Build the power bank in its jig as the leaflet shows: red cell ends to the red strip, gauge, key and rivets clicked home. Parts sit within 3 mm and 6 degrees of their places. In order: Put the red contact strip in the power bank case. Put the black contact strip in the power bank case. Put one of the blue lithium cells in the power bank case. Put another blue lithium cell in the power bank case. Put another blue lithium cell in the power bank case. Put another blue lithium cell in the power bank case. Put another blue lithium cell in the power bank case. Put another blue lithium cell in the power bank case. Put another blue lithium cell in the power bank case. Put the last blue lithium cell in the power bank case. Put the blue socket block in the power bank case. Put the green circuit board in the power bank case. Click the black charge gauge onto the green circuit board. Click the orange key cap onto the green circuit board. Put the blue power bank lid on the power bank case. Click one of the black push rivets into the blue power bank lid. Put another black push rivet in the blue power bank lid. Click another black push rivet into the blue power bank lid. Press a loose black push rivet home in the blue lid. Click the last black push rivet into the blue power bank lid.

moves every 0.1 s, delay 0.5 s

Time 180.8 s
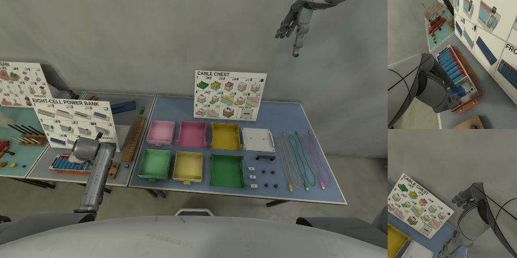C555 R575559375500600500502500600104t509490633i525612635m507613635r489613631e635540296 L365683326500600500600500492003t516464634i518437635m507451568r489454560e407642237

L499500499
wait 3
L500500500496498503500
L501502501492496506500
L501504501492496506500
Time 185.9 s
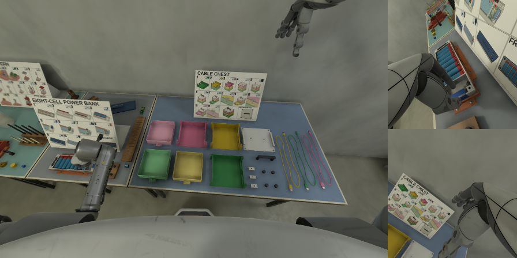C555 R575559375500600500502500600104t509490633i525612635m507613635r489613631e635539296 L365686325501600501600499495011t515469634i517430636m507453575r489456569e408642237

L507497480501533499500m499500502
L507497482501530499500m500499502
L505497485501524499500
L503498489501516499500
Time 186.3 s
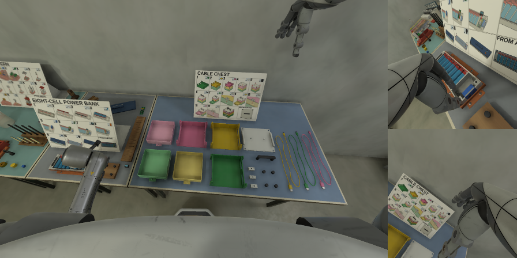C555 R575559375500600500502500600104t509490633i525612635m507613635r489613631e635539296 L367678319500600499593500462010t515468634i517430636m507454577r489457571e400638224

L501499493500508499500
L501499497500503500500
L500500499
hold
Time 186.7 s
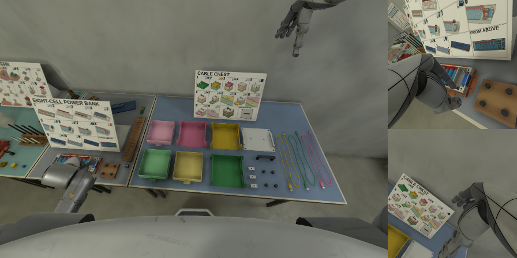C555 R575559375500600500502500600104t509490633i525612635m507613635r489613631e635540296 L369677313500600500570500428011t515468634i517430636m507453580r489457571e389627206

hold
Lt499505501i499494501
Lt497517502i499480502
Lt495530501i499467500
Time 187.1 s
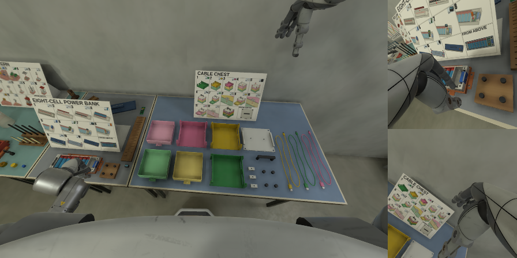C555 R575559376500600500502500600104t509490633i525612635m507613635r489613631e635540296 L370677310500600500557500418011t515468634i517430636m507453580r489457571e385621200

Lt495534498i501467497
Lt497524496i501479496
hold
hold
hold
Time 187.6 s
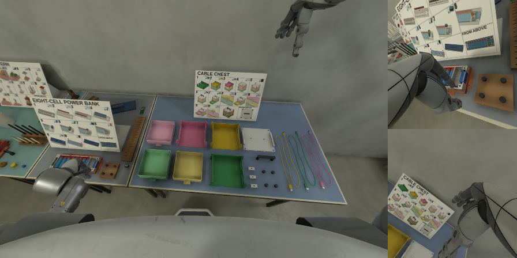C555 R575559375500600500502500600104t509490633i525612635m507613635r489613631e635540296 L370677310500600500558500418022t514475636i516421637m507453580r489457571e385621200

hold
hold
B503495493
B509484477
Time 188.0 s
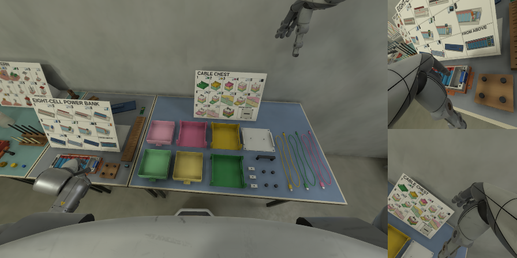C555 R575559375500600500502500600104t509490633i525612635m507613635r489613631e635540296 L370677310500600500558500418072t509509633i516388634m507453580r489457571e385621200

L502498500500500500500 B515472460
B519464450
B520462448
B518467454
B512478469
